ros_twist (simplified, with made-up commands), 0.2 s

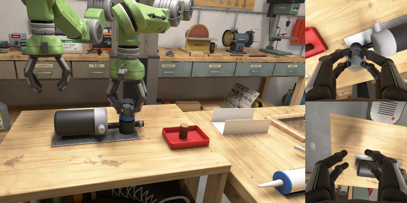R 449 -365 128, 0 0 -100, -18 98 0, 41, tips 18 -29 147, 18 29 147, -18 29 146, -18 -29 147. L 539 -146 82, 0 0 -100, -38 -93 0, 22, tips 20 18 145, 18 -20 145, -18 -20 146, -18 20 145. Base. Camera 1134 -247 348, -89 27 -37, 26 96 6

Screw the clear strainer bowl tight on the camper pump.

right_twist: {linear: {x: 0.000, y: 0.000, z: 0.000}, angular: {x: 0.00, y: 0.00, z: 0.00}}
right_gripper: {position: 0.042}
right_thumb: {thumb_x: 0.000, thumb_y: 0.000, thumb_z: 0.000}
right_index: {index_x: 0.000, index_y: 0.000, index_z: 0.000}
right_middle: {middle_x: 0.000, middle_y: 0.000, middle_z: 0.000}
right_ring: {ring_x: 0.000, ring_y: 0.000, ring_z: 0.000}
left_twist: {linear: {x: 0.000, y: 0.000, z: 0.000}, angular: {x: 0.00, y: 0.00, z: -0.25}}
left_gripper: {position: 0.012}
left_thumb: {thumb_x: 0.010, thumb_y: 0.141, thumb_z: 0.070}
left_index: {index_x: -0.010, index_y: -0.205, index_z: 0.125}
left_middle: {middle_x: -0.010, middle_y: -0.200, middle_z: 0.125}
left_ring: {ring_x: -0.010, ring_y: 0.200, ring_z: 0.120}
cmd_vel: {linear: {x: 0.000, y: 0.000}, angular: {z: 0.00}}
